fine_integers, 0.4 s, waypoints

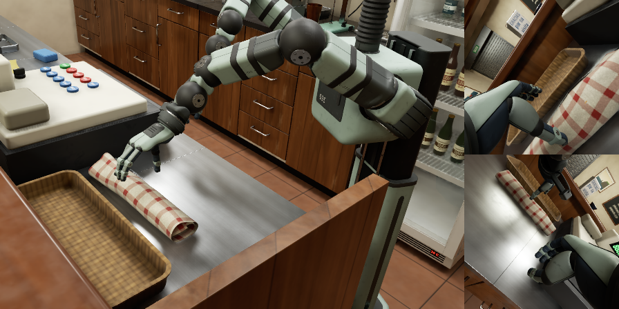R 484 -109 103, 0 1 -100, 91 41 0, 22, tips 13 22 104, 18 56 106, 3 57 105, -10 57 102. L 652 115 92, 21 12 -97, -89 -39 -24, 81, tips 13 10 103, 18 -89 104, 4 -90 105, -11 -90 102. Base. Camera 721 949 632, -28 -81 -51, -96 29 7
48448,-10883,10300,-16996,-26317,-120,2187,1254,2212,10429,1779,5645,10559,338,5673,10509,-1028,5712,10168,65193,11532,9159,-24522,15923,-1678,8060,1278,1021,10302,1794,-8899,10428,362,-8986,10499,-1063,-9013,10239,0,0,0

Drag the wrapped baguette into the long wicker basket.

48442,-10849,10299,-16996,-26318,-116,2196,1255,2165,10425,1771,5673,10517,319,5681,10503,-1026,5719,10165,65081,11757,8983,-24951,15731,-1319,8060,1237,1076,10359,1791,-8959,10405,360,-8994,10508,-1059,-9058,10180,20,8,2
